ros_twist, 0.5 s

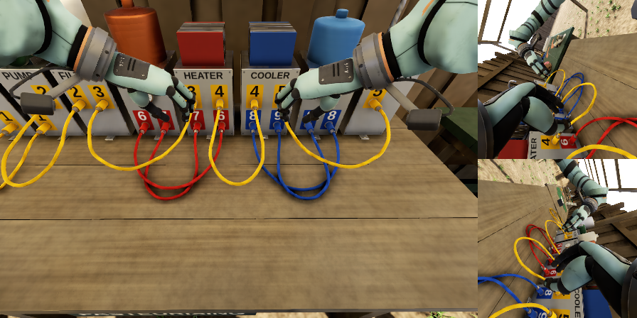R 549 -99 193, 41 10 -91, 10 98 15, 23, tips 12 22 104, 18 57 105, 3 57 105. L 550 112 193, 34 -15 -93, 2 99 -15, 22, tips 12 -22 104, 18 -57 106, 3 -56 105. Base. Head 0 27. Camera 251 0 391, 70 0 -71, 0 -100 0

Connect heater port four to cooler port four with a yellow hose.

finished: true
